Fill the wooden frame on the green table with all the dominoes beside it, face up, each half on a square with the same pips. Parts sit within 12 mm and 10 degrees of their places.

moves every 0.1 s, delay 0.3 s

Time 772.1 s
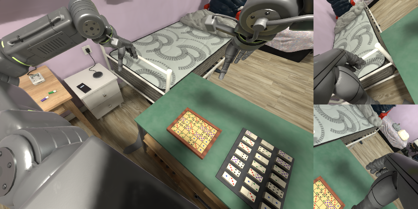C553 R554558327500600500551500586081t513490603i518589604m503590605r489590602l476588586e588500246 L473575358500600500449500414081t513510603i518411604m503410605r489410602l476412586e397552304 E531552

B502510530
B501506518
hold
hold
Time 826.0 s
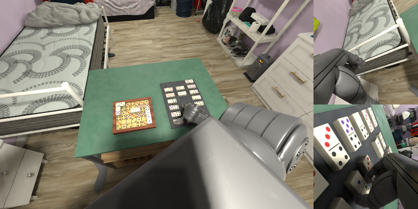C557 R553669345537593507481500598014t513521604i512558605m506537558r492534552l483533547e592611265 L373573258500600500557500418081t513510603i518411604m503410605r489410602l476412586e390550166 E465557

R476486494500473500500m500500498r500500498l500500498
R469491493500464500500i502488497m500500498r500500498
R464494492500458501500
R462495491499456501500
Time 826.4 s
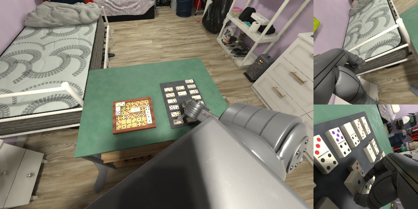C557 R550660344536592511470500595014t513521604i512558605m506537555r492533550l482533545e598606269 L373573258500600500557500418081t513510603i518411604m503410605r489410602l476412586e390550166 E465557

R462496491499455501500
R462496491499455501500m500501499r499501499l500501499
R462497492500455501500
R462498492500455501500
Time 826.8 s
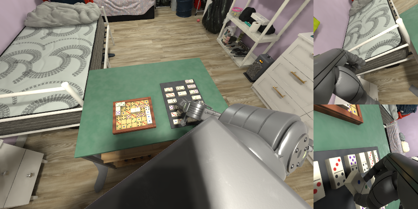C557 R535658342525593528424501565014t513521604i512558605m506537554r492533549l482533544e605596279 L373573258500600500557500418081t513510603i518411604m503410605r489410602l476412586e390550166 E465557

R462499492500455501500
R463498493499455501500
R465499494499456501500r500501499l500501499
R467499496499456500500
